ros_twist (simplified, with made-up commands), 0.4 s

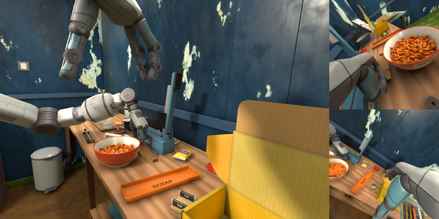R 577 -353 359, 0 0 -100, 100 0 0, 119, tips 21 -14 152, 30 130 154, 6 130 155. L 835 54 25, 0 -1 -100, -11 99 -1, 0, tips 24 -49 133, 28 -66 136, 9 -56 79. Base. Camera 472 -652 345, 58 79 -18, 81 -59 2

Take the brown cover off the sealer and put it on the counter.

right_twist: {linear: {x: 0.000, y: 0.000, z: 0.000}, angular: {x: 0.00, y: 0.00, z: 0.00}}
right_gripper: {position: 0.119}
right_thumb: {thumb_x: 0.000, thumb_y: 0.000, thumb_z: 0.000}
right_index: {index_x: 0.000, index_y: 0.000, index_z: 0.000}
right_middle: {middle_x: 0.000, middle_y: 0.000, middle_z: 0.000}
left_twist: {linear: {x: -0.001, y: 0.004, z: -0.039}, angular: {x: 0.00, y: 0.00, z: 0.00}}
left_gripper: {position: 0.000}
left_thumb: {thumb_x: 0.000, thumb_y: 0.000, thumb_z: 0.000}
left_index: {index_x: 0.000, index_y: 0.000, index_z: 0.000}
left_middle: {middle_x: 0.000, middle_y: 0.000, middle_z: 0.000}
cmd_vel: {linear: {x: 0.000, y: 0.000}, angular: {z: 0.000}}
